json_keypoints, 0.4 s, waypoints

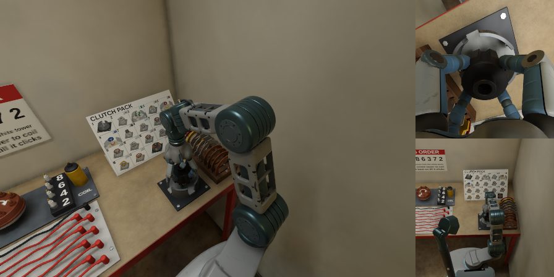R 453 -145 973, 0 -1 -100, 94 34 0, 67, tips 0 -43 157, 42 0 157, 0 43 157, -43 0 157. Base. Camera 4 106 1567, 57 -51 -64, -66 -75 0
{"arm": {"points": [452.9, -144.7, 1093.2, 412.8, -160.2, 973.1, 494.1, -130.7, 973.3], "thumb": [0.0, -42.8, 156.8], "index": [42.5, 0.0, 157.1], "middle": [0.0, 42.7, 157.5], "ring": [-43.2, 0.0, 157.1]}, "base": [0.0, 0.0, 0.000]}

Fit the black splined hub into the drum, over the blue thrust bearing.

{"arm": {"points": [453.1, -144.7, 1065.5, 420.2, -157.6, 945.4, 487.4, -133.2, 945.7], "thumb": [0.0, -22.2, 150.0], "index": [12.3, 0.0, 145.4], "middle": [0.0, 10.5, 144.8], "ring": [-12.1, 0.0, 145.3]}}
